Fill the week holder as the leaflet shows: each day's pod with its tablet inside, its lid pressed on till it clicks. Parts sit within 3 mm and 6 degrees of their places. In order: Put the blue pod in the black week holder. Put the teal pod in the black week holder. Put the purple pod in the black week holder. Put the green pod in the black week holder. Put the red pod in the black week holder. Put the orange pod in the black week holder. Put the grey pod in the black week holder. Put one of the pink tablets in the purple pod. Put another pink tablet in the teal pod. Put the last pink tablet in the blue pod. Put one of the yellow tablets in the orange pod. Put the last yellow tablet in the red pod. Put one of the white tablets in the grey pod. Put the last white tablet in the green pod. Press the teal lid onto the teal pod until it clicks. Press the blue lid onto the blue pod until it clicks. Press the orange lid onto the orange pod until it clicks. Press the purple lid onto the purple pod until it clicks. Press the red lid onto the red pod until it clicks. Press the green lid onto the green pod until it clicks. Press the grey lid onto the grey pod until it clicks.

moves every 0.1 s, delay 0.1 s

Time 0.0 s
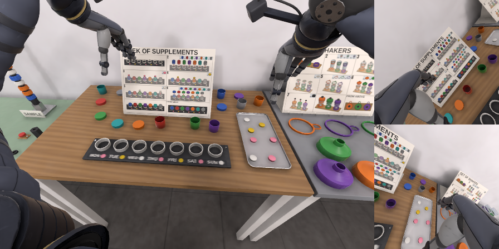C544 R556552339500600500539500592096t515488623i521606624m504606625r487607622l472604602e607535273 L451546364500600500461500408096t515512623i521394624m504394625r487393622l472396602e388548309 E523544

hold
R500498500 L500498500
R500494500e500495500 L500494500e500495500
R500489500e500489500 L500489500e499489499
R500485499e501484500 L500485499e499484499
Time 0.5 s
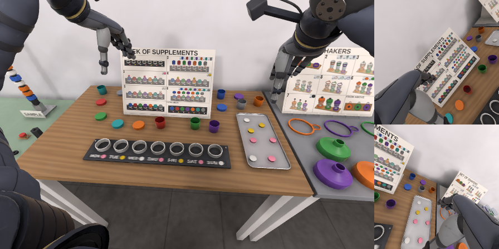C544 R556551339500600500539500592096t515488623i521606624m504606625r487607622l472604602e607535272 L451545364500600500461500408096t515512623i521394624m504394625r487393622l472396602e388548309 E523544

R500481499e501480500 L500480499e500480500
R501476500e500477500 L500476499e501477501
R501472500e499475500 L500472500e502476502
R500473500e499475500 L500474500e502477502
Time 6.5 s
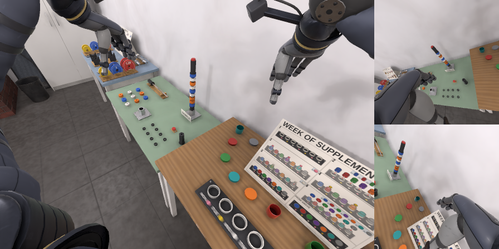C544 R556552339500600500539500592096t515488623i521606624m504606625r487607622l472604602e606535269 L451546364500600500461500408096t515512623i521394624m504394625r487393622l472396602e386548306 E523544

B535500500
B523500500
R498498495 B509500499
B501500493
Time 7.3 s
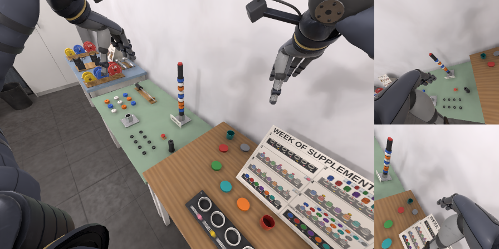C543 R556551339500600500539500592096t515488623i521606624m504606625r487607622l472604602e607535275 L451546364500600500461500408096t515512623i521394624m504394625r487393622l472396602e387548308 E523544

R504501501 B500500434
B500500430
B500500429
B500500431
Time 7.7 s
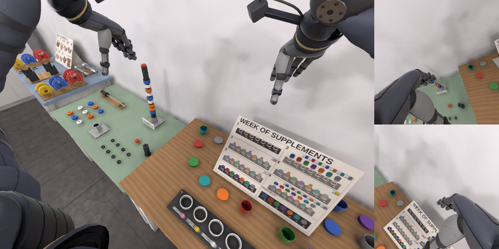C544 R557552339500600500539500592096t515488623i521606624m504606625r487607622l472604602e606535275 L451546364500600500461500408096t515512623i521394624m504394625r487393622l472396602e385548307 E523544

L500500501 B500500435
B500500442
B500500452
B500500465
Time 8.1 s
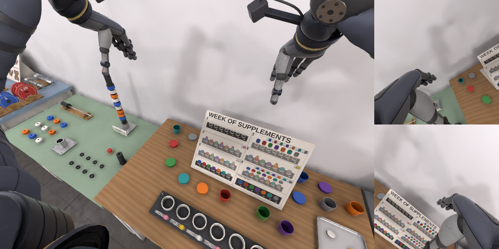C544 R557552339500600500539500592096t515488623i521606624m504606625r487607622l472604602e606535274 L451546364500600500461500408096t515512623i521394624m504394625r487393622l472396602e386548308 E523544

R498499499 L497499498 B500500479
hold
R497500501
R497500501 L498501500
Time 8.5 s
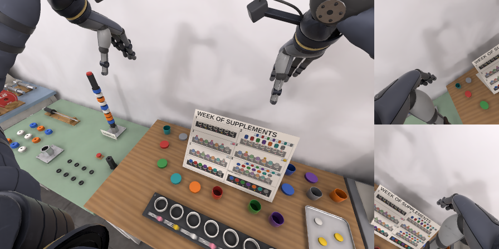C544 R556552339500600500539500592096t515488623i521606624m504606625r487607622l472604602e607535273 L451546364500600500461500408096t515512623i521394624m504394625r487393622l472396602e388548310 E523544

hold
hold
hold
E490509
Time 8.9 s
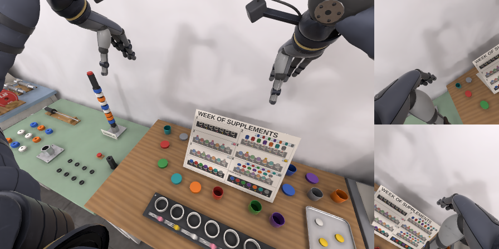C544 R556552339500600500539500592096t515488623i521606624m504606625r487607622l472604602e607535273 L451546364500600500461500408096t515512623i521394624m504394625r487393622l472396602e388548309 E523544

E465530
E434557
E411577
E406582
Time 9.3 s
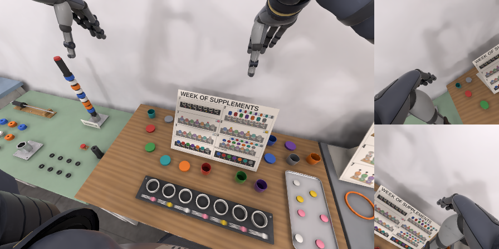C552 R536549349500600500523500597096t515488623i521606624m504606625r487607622l472604602e598532293 L428543355500600500478500403096t515512623i521394624m504394625r487393622l472396602e376545290 E513552

E422567
E453541
hold
hold
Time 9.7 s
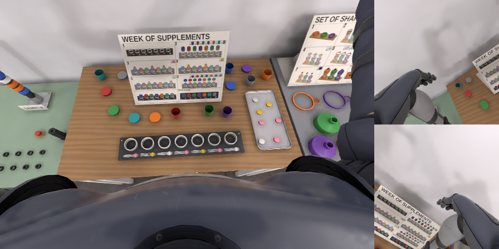C568 R498544359500600500491500600096t515488623i521606624m504606625r487607622l472604602e574527324 L393539331500600500509500400096t515512623i521394624m504394625r487393622l472396602e363540254 E495568

hold
hold
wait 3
Rr500497501
Ri501500500m501500500r500476499l501488505
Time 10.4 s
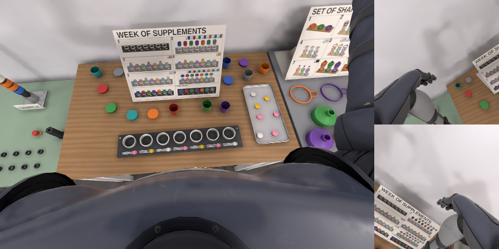C569 R496544360500600500490500599096t515488623i521606624m504606625r487607622l472604602e573527326 L392538330500600500510500401096t515512623i521394624m504394625r487393622l472396602e363540252 E494569

Ri502500500m502500500r501442481l505457504
Ri502500500r502442455l507438480
Rr503466451l505453456
Rl502481459
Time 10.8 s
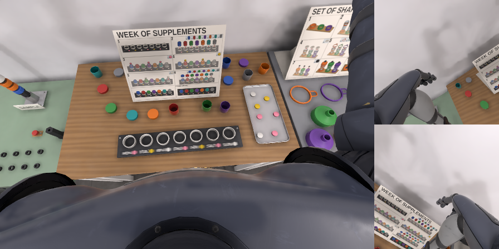C569 R496544360500600500490500599096t515488623i523605624m506606625r489542588l478546594e573527326 L392538330500600500510500401096t515512623i521394624m504394625r487393622l472396602e363540252 E494569

Rl500499478
Rr500500494l501500494
Rl501501497
R499501499499500501500r500500498
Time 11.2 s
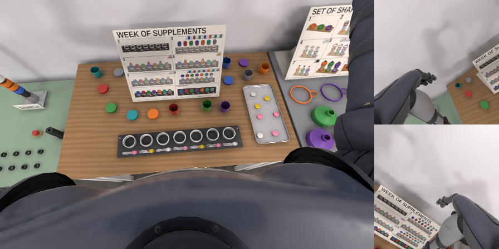C569 R496544360500600500490500599096t515488623i523606624m506606625r490540567l479538561e573527326 L392538330500600500510500401096t515512623i521394624m504394625r487393622l472396602e363540252 E494569

R496503497498500503500r500500499
R493504495497500506500e502502500
R490506493494500509500e505501499
R487507490492500511500e504504500
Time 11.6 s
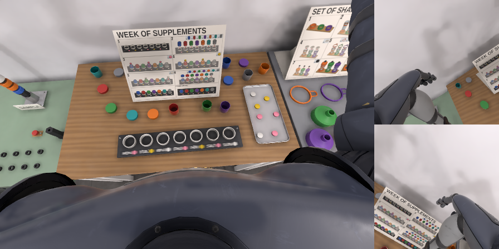C569 R494546358493600496490503599096t515488623i523606624m506606625r490540566l479539560e573528326 L392538330500600500510500401096t515512623i521394624m504394625r487393622l472396602e363540252 E494569

R483508487490500514500e505506500
R481508484487501517500e506507500
R479507480484502519500e509507499
R478504477481504521500e509508499
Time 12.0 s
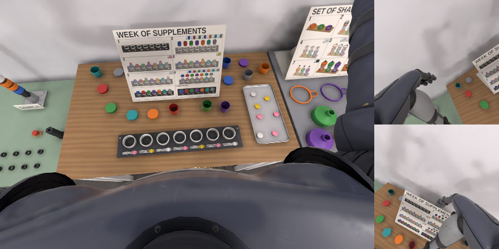C569 R485549351471593479488519598096t515488623i523606624m506606625r490540566l479539560e576530326 L392538330500600500510500401096t515512623i521394624m504394625r487393622l472396602e363540252 E494569

R477501474477505523500e509509499
R476496472473507524500e510511499
R477490472469509525500e512511498
R479484472464510526500e511513498
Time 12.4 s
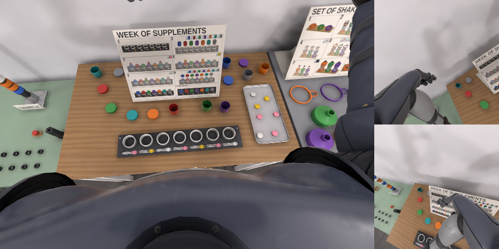C569 R473547338439564453486549586096t515488623i523606624m506606625r490540566l479539560e579534325 L392538330500600500510500401096t515512623i521394624m504394625r487393622l472396602e363540252 E494569

R483477475459512525500e514515497
R486471481455514525500e514512496
R491467488451515524500e513514496
R496465498446515522500e514515495
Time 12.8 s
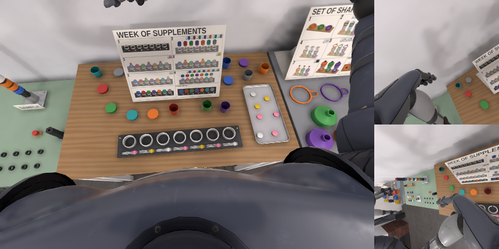C569 R464534328415501447473585545096t515488623i523606624m506606625r490540566l479539560e585539324 L392539330500600500510500401096t515512623i521394624m504394625r487393622l472396602e363540252 E494569

R501465508442515521500e515515494
R507467520439515520500e515515494
R513470531438515520500e516513493
R520474539438515521500e516512492
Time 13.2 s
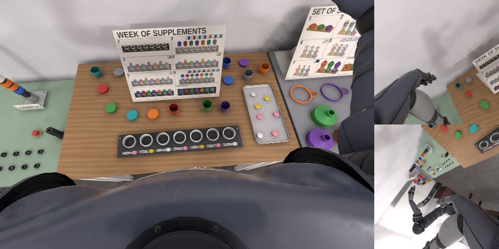C569 R466517335417445495448581474096t515488623i523606624m506606625r490540566l479539560e591545322 L392538330500600500510500401096t515512623i521394624m504394625r487393622l472396602e363540252 E494569

R527475545440515522500
R534475547444516522500
R540477547449516522500
R545481543453516523500
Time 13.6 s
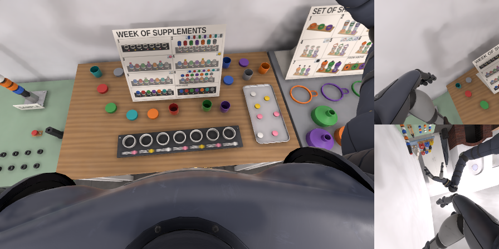C569 R479505358443449565420518443096t515488623i523606624m506606625r490540566l479539560e598547318 L392538330500600500510500401096t515512623i521394624m504394625r487393622l472396602e363540252 E494569

R548489538454516522500e515498490
R548499532455516521500e514498491
R546509525457516519500
R544516517458515518500
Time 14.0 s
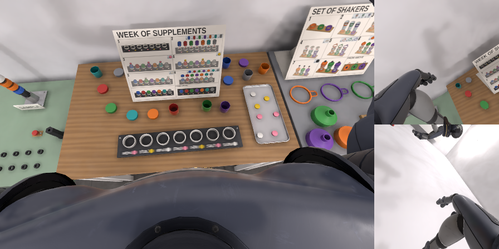C569 R501505376474495596413458474096t515488623i523606624m506606625r490540566l479539560e605546313 L392538330500600500510500401096t515512623i521394624m504394625r487393622l472396602e363540252 E494569

R541522508459514517500
R538526499461514514500
R535528491463514512500e510495490
R532529485465513510500e510497490
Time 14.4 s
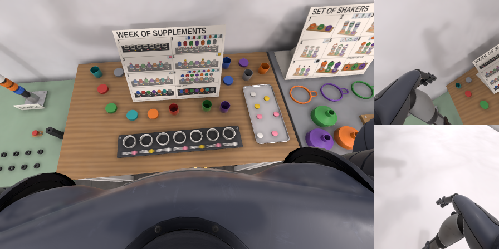C569 R520517377489549586426437526096t515488623i523606624m506606625r490540566l479539560e612543308 L392538330500600500510500401096t515512623i521394624m504394625r487393622l472396602e363540252 E494569

R528529479466512508500e509497491
R526527475469512506500
R524525471471511505500
R522521469474510503500
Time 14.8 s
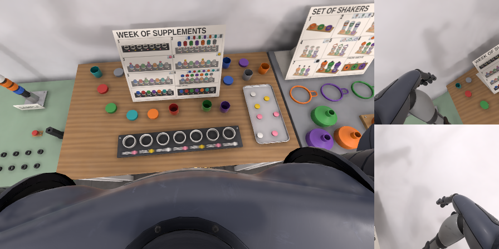C569 R532531366493584554442453567096t515488623i523606624m506606625r490540566l479539560e616542303 L392538330500600500510500401096t515512623i521394624m504394625r487393622l472396602e363540252 E494569

R520519470476509501500
R518516471479508500500
R516512472481507499500
R514510474484506499500e502500497
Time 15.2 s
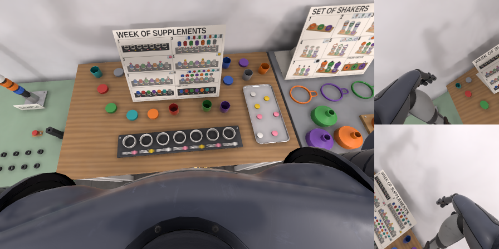C569 R541540352496597523454478586096t515488623i523606624m506606625r490540566l479539560e620540299 L392538330500600500510500401096t515512623i521394624m504394625r487393622l472396602e363540252 E494569

R512508478487505499500
R510506482489503499500
R508504486492502498500
R505503490494502498500
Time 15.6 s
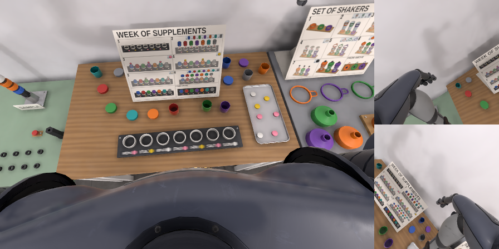C569 R546543342499600504459495591096t515488623i523606624m506606625r490540566l479539560e622540296 L392538330500600500510500401096t515512623i521394624m504394625r487393622l472396602e363540252 E494569

R503502494
hold
R500500500499500500500
hold
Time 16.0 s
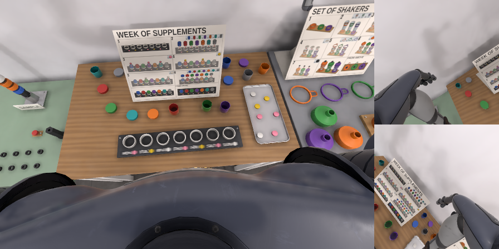C569 R548544339500600500461500592096t515488623i523606624m506606625r490540566l479539560e622539296 L392538330500600500510500401096t515512623i521394624m504394625r487393622l472396602e363540252 E494569

hold
R501511501t500507501i500489501m500492500
R503523503500499500500t500512501i500485501m500488500
R507533507500497500500t500513501i500487500m500488500
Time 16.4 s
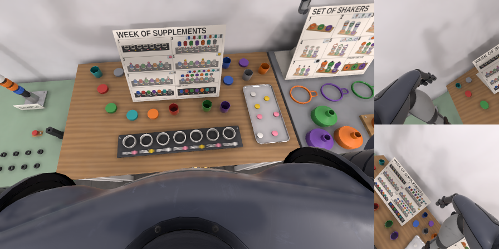C569 R548548339500600500461500592092t515492624i523598626m506601625r490540566l479539560e623540295 L392538330500600500510500401096t515512623i521394624m504394625r487393622l472396602e363540252 E494569

R510539512501497500500t500512500i501489500m500488500
R513544516500497500500t500511500i501495500m500488500
R516545521500497500500t500505500i500495500m500495500
R516545524500497501500t500501500i500499500
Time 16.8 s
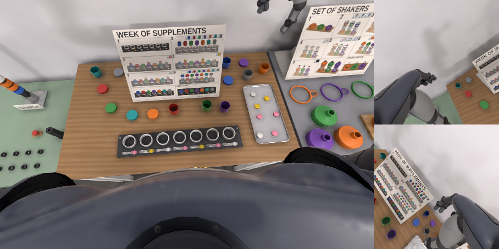C569 R553565346500600499456501590063t515508624i524585625m506585625r490540566l479539560e627547288 L392538330500600500510500401096t515512623i521394624m504394625r487393622l472396602e363540252 E494569

R515545526501497501500t500511500i499494500m500496500r500500499l500500499
R514544529501497500500t500502500i500499500m500498500r500500501
R512543530501497500500t500510499i500495500m500494499r500500499l500500499
R509543532501497500500t500496500i500502500m501500500r500500501l500500501
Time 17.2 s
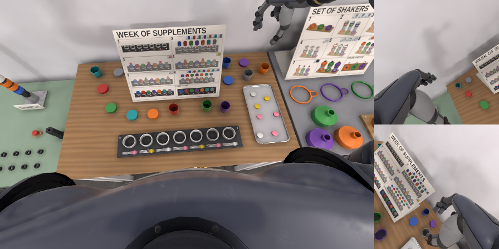C569 R559585358500600500452500588054t515513625i524582625m506583625r490540566l479539559e629553284 L392538330500600500510500401096t515512623i521394624m504394625r487393622l472396602e363540252 E494569

R507543533500497500500t500496500l500500501e492512512
R504543533500497500500
R501541534501498500500m500501500
R497542534501498500500
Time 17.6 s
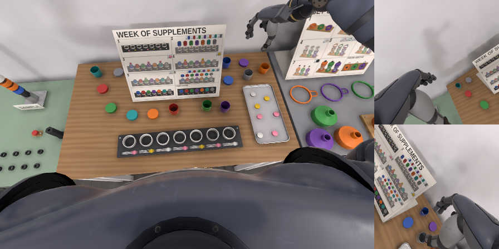C569 R562605372500600499448501585057t515511624i523583625m507583625r490540567l479539560e626559289 L392538330500600500510500401096t515512623i521394624m504394625r487393622l472396602e363540252 E494569

R494542535501497500500
R490541534501497500500
R487541534501497500500
R485542532501497500500
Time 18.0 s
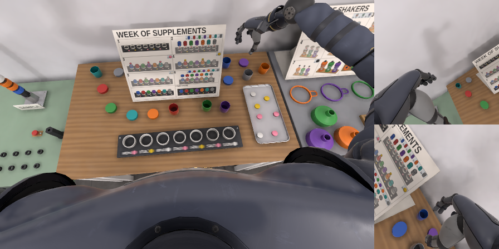C569 R559623387500600499444500583058t515510624i523583625m507583625r490540567l479539560e616568298 L392538330500600500510500401096t515512623i521394624m504394625r487393622l472396602e363540252 E494569

R484541530501497500500
R485538526501497500500
R486535520501497500500
R490528513501498500500
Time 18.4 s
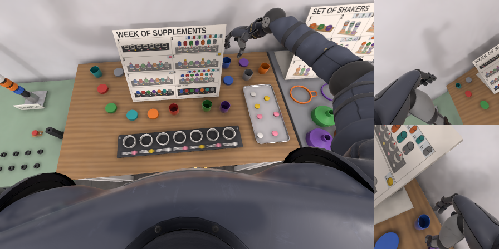C569 R553642399500600499440500580058t515510624i523583625m507583625r490540567l479539560e601578308 L392538330500600500510500401096t515512623i521394624m504394625r487393622l472396602e363540252 E494569

R494521507501498500500
R498511502
hold
hold
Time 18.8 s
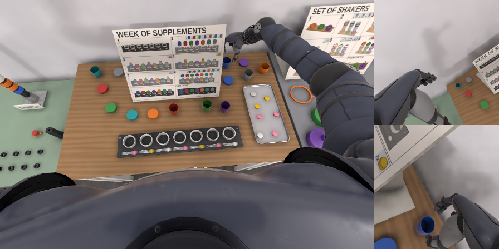C569 R551650402500600500438500579058t515510624i523583625m507583625r490540567l479539560e593582311 L392538330500600500510500401096t515512623i521394624m504394625r487393622l472396602e363540252 E494569

hold
R499513500t500505500i500496500m500496500e495502501
R498524499i500495500m500495500
R498523499t500505500i500495500m500495500
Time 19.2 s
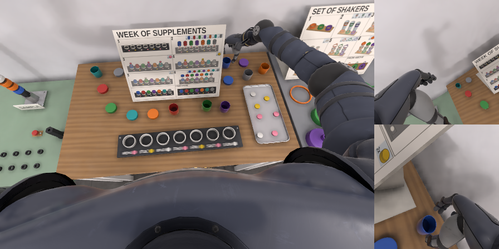C569 R551654402500600500438500579053t515513624i523581625m507581625r490540567l479539560e592583312 L392538330500600500510500401096t515512623i521394624m504394625r487393622l472396602e363540252 E494569

R500516499t500504500i500495500m500495500
R500508499t500504500i500495500m500495500
Rt500504500i500495500m500495500
Rt500504500i500495500m500495500
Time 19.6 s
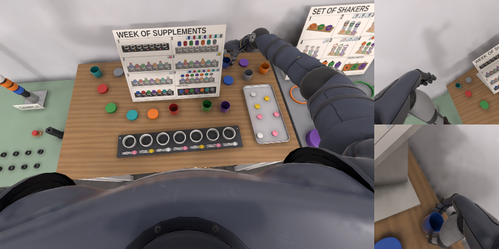C569 R551659401500600500438500579042t515518624i523574625m507575625r490540567l479539560e588586311 L392538330500600500510500401096t515512623i521394624m504394625r487393622l472396602e363540252 E494569

Rt500499500i500495500m500495500
Rt500503500i500499500m500499500r500500499
Rt500509498i500498499m500498498r500500498l500500498
Rt501516497i500496499m500496498r500500497l501500497
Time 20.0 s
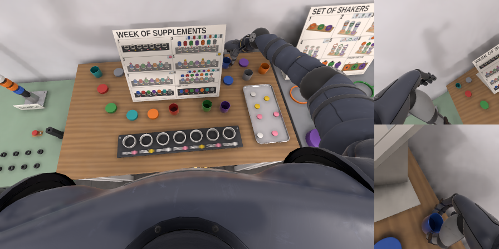C569 R551659401500600500438500579040t515517625i524572626m507572626r490540566l479539560e588586311 L392538330500600500510500401096t515512623i521394624m504394625r487393622l472396602e363540252 E494569

Rt501515497i499494499m499494498r500500497
R501499499i499492498m499492498r500500497l501501497
R502493495r500500497
R504486488500499500500m500492498r500500497l500500498
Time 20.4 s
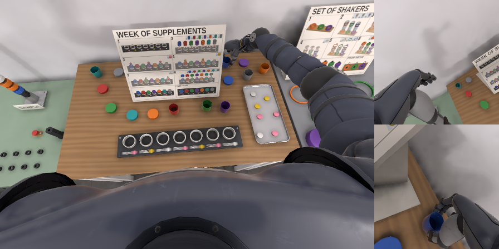C569 R551659401500600500438500579037t515520624i524572625m506572625r490540562l479540556e589586311 L392538330500600500510500401096t515512623i521394624m504394625r487393622l472396602e363540252 E494569

R507485475500497500500t501514498i499493499r500500497l500500498
R511487464499496500500
R514487457499495501500m500493498r500501497l500501498
R514485453500494501500e542485469
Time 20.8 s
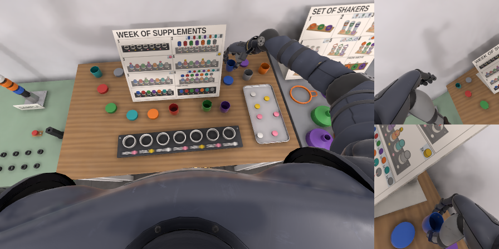C569 R555652389500600500435500576037t515520624i524571625m506572625r490540559l479540554e602583304 L392538330500600500510500401096t515512623i521394624m504394625r487393622l472396602e363540252 E494569

R511484452500494500500
R507483452499493500500r499501499l500501498
R499484453499491501500
R489487455499490501500
